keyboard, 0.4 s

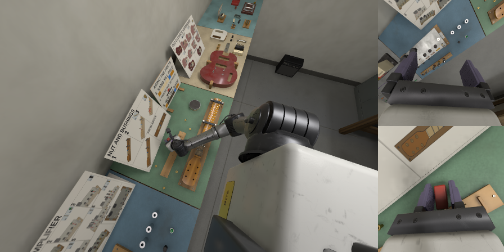R -134 858 286, -50 70 51, 71 0 70, 33. L -261 355 -362, -18 95 25, 93 8 36, 94. Base. Head -69 66. Camera 889, 0 91 41, 100 0 0

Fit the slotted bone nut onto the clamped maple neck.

R> d1 r7
